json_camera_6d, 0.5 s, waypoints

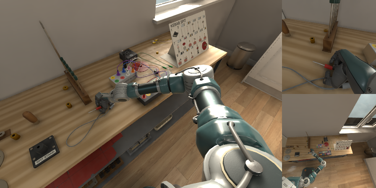R -236 85 723, -41 79 45, -58 -61 54, 15, tips 17 26 106, 17 68 108, 6 43 74, -10 40 66, -21 39 60. Base. Camera 600, 0 -65 -76
{"arm": {"position": [-0.236, 0.085, 0.723], "rotation": [-0.702, 0.042, -0.711, -0.582, -0.610, 0.538], "gripper": 0.015, "thumb": [0.017, 0.026, 0.106], "index": [0.017, 0.068, 0.108], "middle": [0.006, 0.043, 0.074], "ring": [-0.010, 0.040, 0.066], "little": [-0.021, 0.039, 0.060]}, "base": [0.000, 0.000, 0.000]}

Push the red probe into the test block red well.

{"arm": {"position": [-0.237, 0.085, 0.724], "rotation": [-0.698, 0.039, -0.715, -0.581, -0.614, 0.534], "gripper": 0.008, "thumb": [0.017, 0.031, 0.106], "index": [0.017, 0.063, 0.108], "middle": [0.006, 0.043, 0.074], "ring": [-0.010, 0.040, 0.066], "little": [-0.021, 0.039, 0.059]}, "base": [0.000, 0.000, -0.001]}
